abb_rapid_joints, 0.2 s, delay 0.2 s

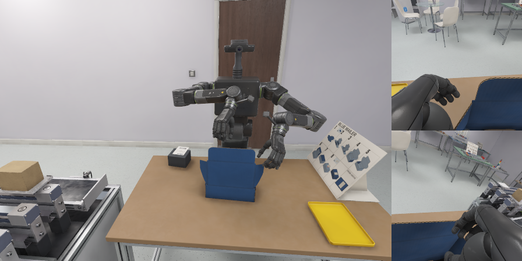R joints 94 16 -84 97 47 -101 111, 543 -22 315, 24 12 -96, 83 -54 14, 33, tips 15 23 124, 21 70 125, 4 70 126, -13 70 122, -28 90 109. L joints 59 43 -55 101 49 -64 81, 572 142 227, 13 -57 -81, -95 -31 7, 58, tips 15 -10 124, 21 -83 125, 4 -83 125, -13 -84 122, -28 -103 103. Torso joints 348. Base. Camera 1474 30 727, -91 -20 -37, -20 98 -3
T_ROB_R: MoveAbsJ [94.1,16.2,-84.4,96.7,46.9,-101.0,110.5], vmax, fine, tool0;
T_ROB_R: g_MoveTo 32.6;
T_ROB_R: Set_thumb [15.4,22.8,124.2];
T_ROB_R: Set_index [21.2,70.4,125.5];
T_ROB_R: Set_middle [4.2,70.4,125.6];
T_ROB_R: Set_ring [-12.8,70.5,121.6];
T_ROB_R: Set_little [-27.9,89.8,108.7];
T_ROB_L: MoveAbsJ [59.3,43.3,-54.7,101.0,49.0,-63.8,81.2], vmax, fine, tool0;
T_ROB_L: g_MoveTo 58.1;
T_ROB_L: Set_thumb [14.9,-10.1,124.1];
T_ROB_L: Set_index [21.2,-83.5,125.2];
T_ROB_L: Set_middle [3.7,-83.0,125.2];
T_ROB_L: Set_ring [-12.6,-83.5,121.7];
T_ROB_L: Set_little [-27.9,-102.9,103.0];
Set_torso [348.1];
Set_base [0.0,0.0,0.0];

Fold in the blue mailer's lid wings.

T_ROB_R: MoveAbsJ [96.3,10.4,-89.6,91.0,39.7,-86.3,90.2], vmax, fine, tool0;
T_ROB_R: Set_thumb [15.2,23.0,124.2];
T_ROB_R: Set_index [21.3,71.0,125.5];
T_ROB_R: Set_middle [4.2,69.8,125.2];
T_ROB_R: Set_ring [-12.9,70.4,121.7];
T_ROB_R: Set_little [-27.9,85.3,109.4];
T_ROB_L: MoveAbsJ [57.6,47.1,-53.2,89.3,80.9,-44.4,28.1], vmax, fine, tool0;
T_ROB_L: g_MoveTo 58.3;
T_ROB_L: Set_thumb [15.0,-10.2,124.1];
T_ROB_L: Set_index [21.3,-83.7,125.0];
T_ROB_L: Set_middle [3.8,-83.6,125.1];
T_ROB_L: Set_ring [-12.4,-83.0,121.5];
T_ROB_L: Set_little [-27.8,-97.1,105.8];
Set_base [0.2,0.1,0.0];
